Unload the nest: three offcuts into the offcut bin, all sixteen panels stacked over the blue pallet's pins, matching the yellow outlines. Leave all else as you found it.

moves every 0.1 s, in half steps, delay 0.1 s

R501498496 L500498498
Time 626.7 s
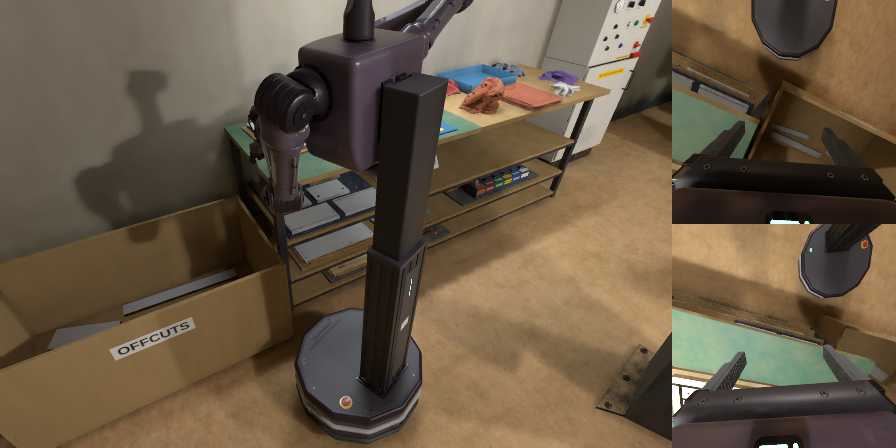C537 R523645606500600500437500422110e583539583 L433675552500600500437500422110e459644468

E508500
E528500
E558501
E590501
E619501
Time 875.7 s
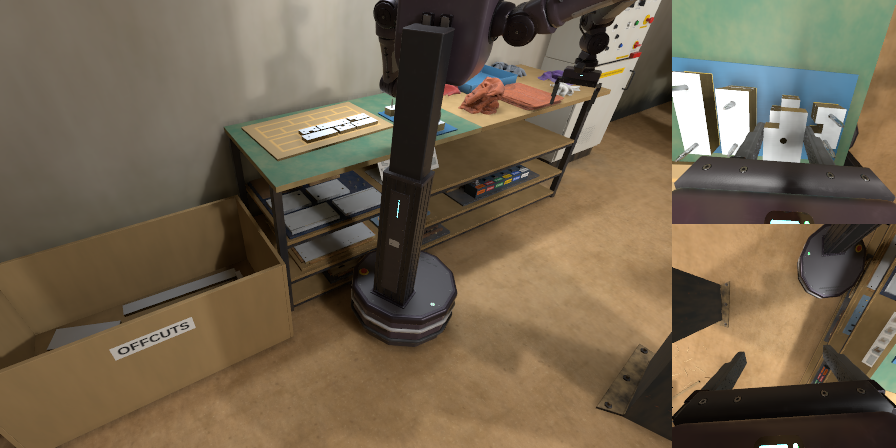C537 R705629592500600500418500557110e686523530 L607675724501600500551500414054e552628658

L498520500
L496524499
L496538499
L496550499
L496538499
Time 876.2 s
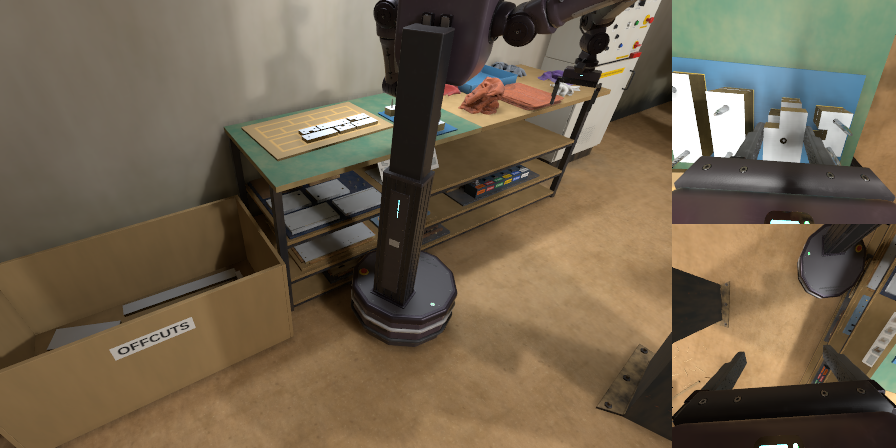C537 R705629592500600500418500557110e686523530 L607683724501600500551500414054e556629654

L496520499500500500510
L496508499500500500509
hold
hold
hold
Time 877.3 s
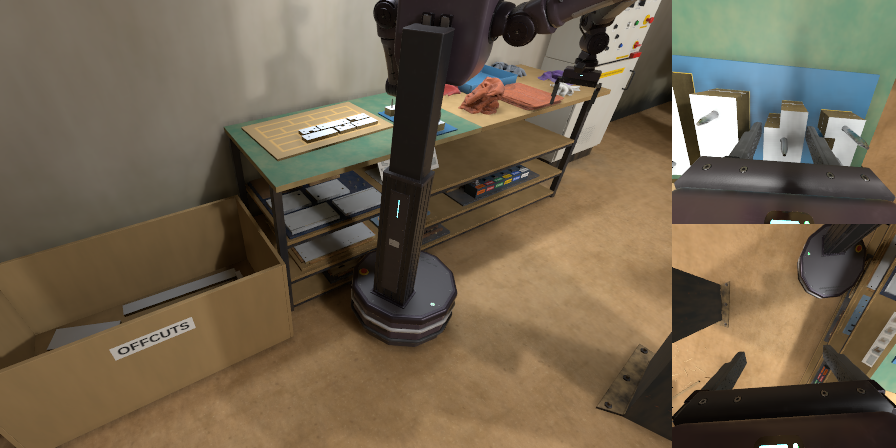C537 R705629592500600500418500557110e686523530 L607686725500600500551500414063e557629654

L472444498
L444436498
L416454497
L396482494e439510474
L388498493e447510461
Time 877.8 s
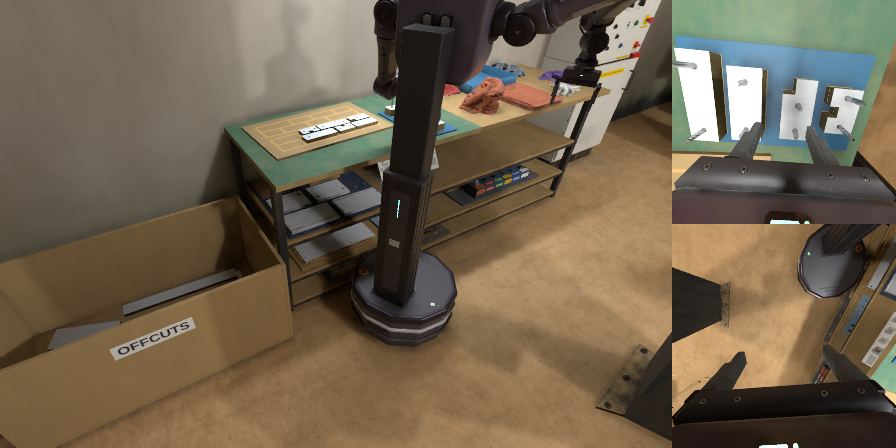C537 R705629592500600500418500557110e686523530 L590675724501600500551500414063e542631653

L388504493e455508460
L388510493500498502500e463506459
L390516491
L393524488
L393530486
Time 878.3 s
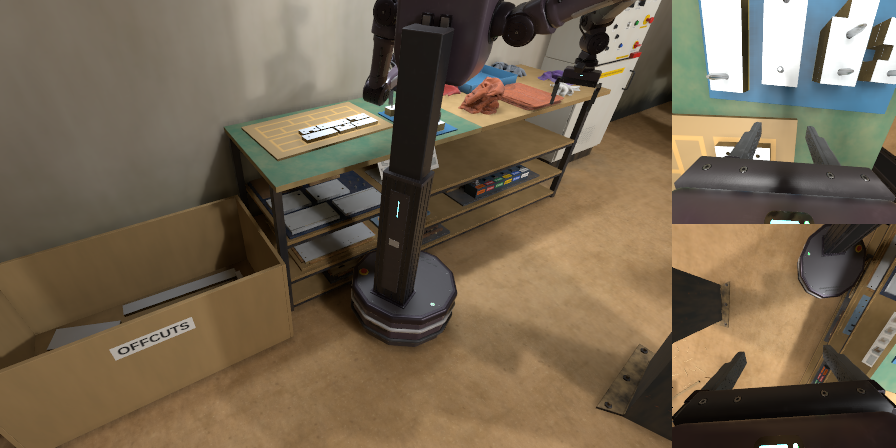C537 R705629592500600500418500557110e686523530 L561678722500600500552500414063e533632640

L395534484
L395536484500498500500
L396532480
L394526478
L393518473
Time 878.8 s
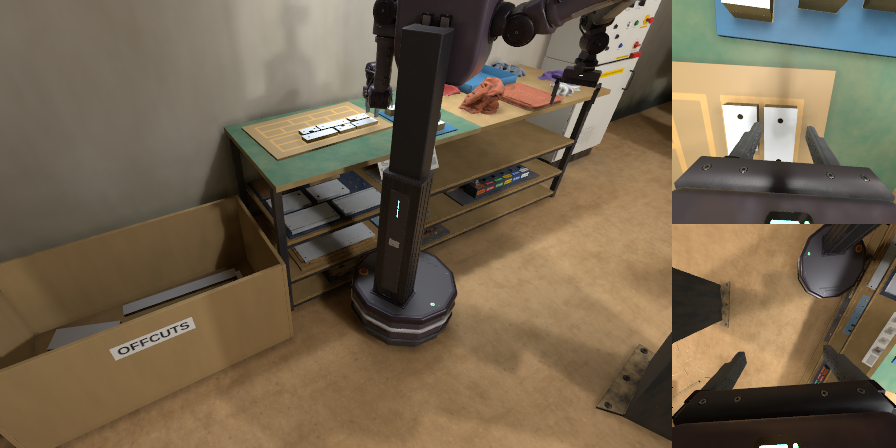C537 R705629592500600500418500557110e686523530 L532687717501600500552500415063e538633630

L393510470
L393504468500498502500
L396500464
L399500458
L399500452500498500500
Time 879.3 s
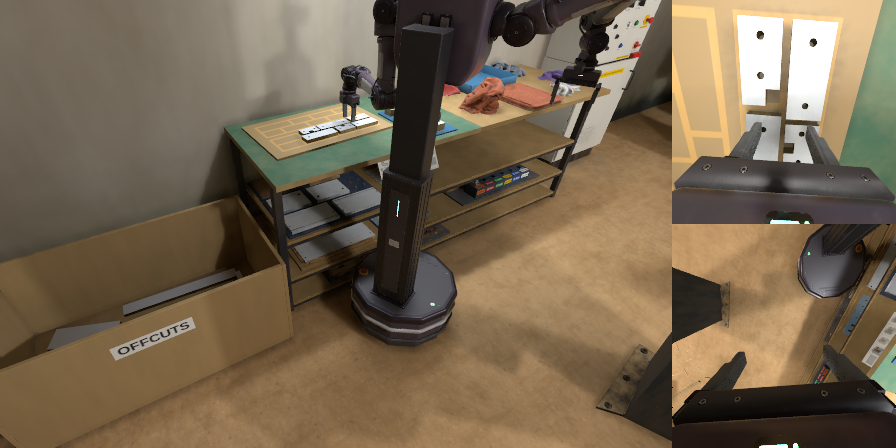C537 R705629592500600500418500557110e686523530 L503688708500600500553500415063e541633628

L403500445
L407498441
L412500434
L417500426500498500500
L424500419
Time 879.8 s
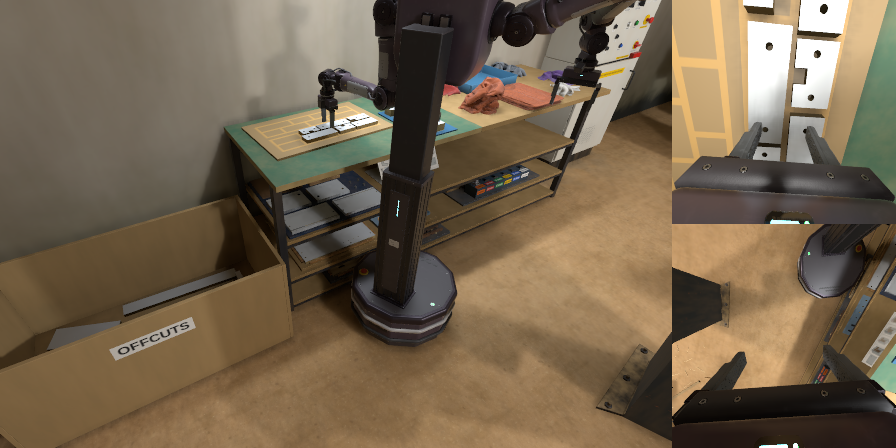C537 R705629592500600500418500557110e686523530 L479688691501600500554500416063e543633631

L433498414500498502500
L448498422
L462496436
L477500459
L487506478
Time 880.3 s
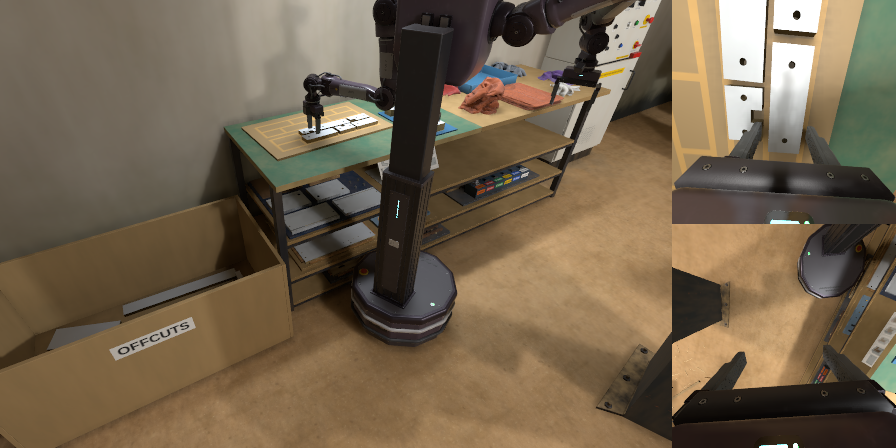C537 R705629592500600500418500557110e686523530 L466688672500600500555500416063e545633631

L493508491500498500500
L496506497
hold
hold
hold
hold
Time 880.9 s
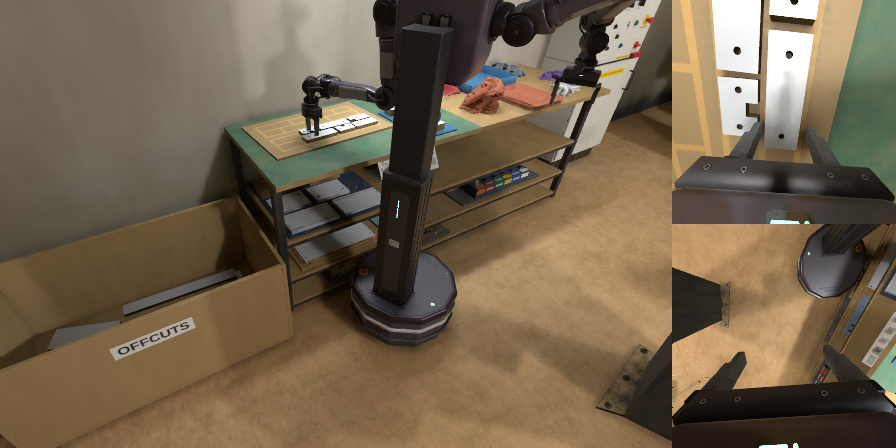C537 R705629592500600500418500557110e686523530 L465689671500600500556500417063e545633632

hold
L500502498
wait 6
L498502500
L498506500
L500510500500502500500
